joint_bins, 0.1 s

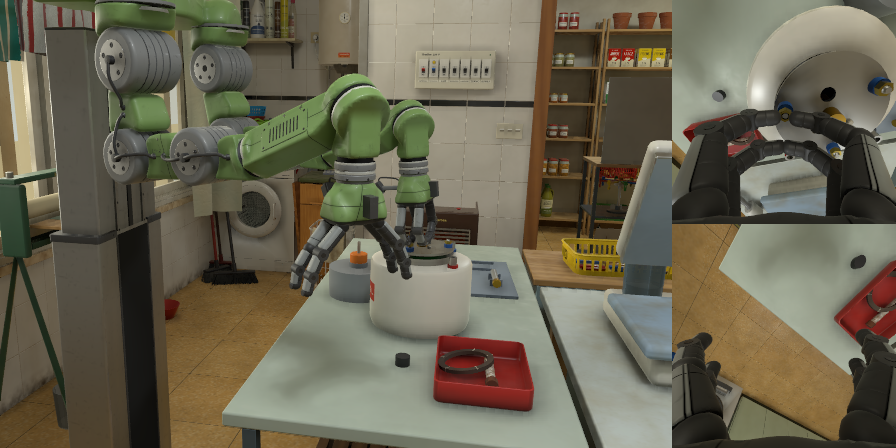R joints 23 -2 84 31 61 -149 -3, 506 -376 228, 0 1 -100, 75 66 0, 126, tips 19 -85 140, 18 85 140, -18 85 140, -18 -85 140. L joints -22 13 60 37 130 132 48, 580 7 191, 9 0 -100, 26 97 3, 7, tips 18 12 131, 18 -11 131, -18 -6 130, -18 6 130. Torso joints 765. Base. Camera 646 -1235 503, -19 96 -21, 98 19 1

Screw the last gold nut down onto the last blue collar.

128 128 128 128 128 128 128 255 128 128 128 128 128 128 128 128 128 128 128 128 129 126 133 123 134 125 87 0 128 128 128 128 128 128 128 128 128 128 128 128 128 128 128 128
